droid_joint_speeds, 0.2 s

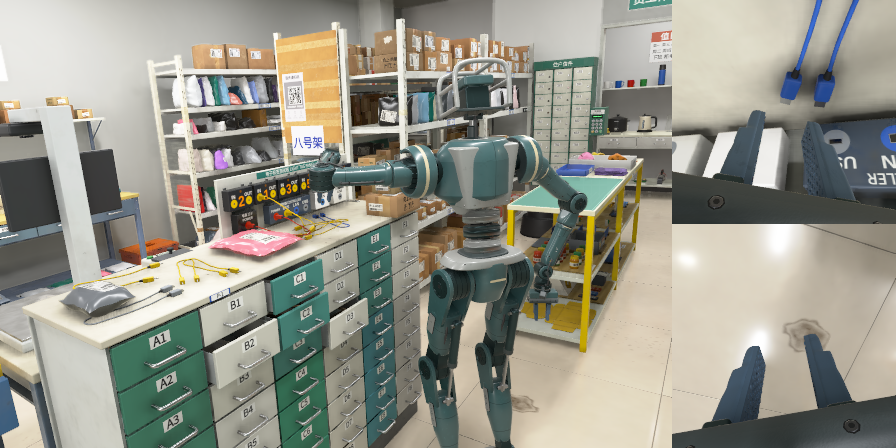R joints 2 56 -85 79 -164 24 -81, 92 -378 584, -1 -1 -100, 44 90 -1, 34. L joints 110 87 -102 114 78 -72 35, 462 425 1124, 49 4 -87, -8 100 0, 32. Torso joints 487. Base. Camera -1477 1000 1515, 92 -30 -24, -32 -95 -6

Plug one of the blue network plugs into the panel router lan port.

[0.00, 0.00, 0.00, 0.01, -0.01, 0.00, 0.00, 0.69, -0.12, 0.09, -0.07, 0.04, -0.11, 0.21, -0.04, 0.71, 0.000, 0.000, 0.000, 0.00]
